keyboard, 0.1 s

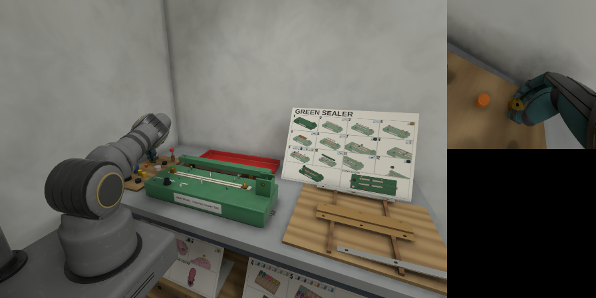R -355 414 1008, -1 100 1, -68 -2 73, 18, tips 13 23 105, 20 54 105, 5 53 105. Base. Camera 437, -1 34 94, 100 3 0

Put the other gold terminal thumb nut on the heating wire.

> d3 r7 s2 x16
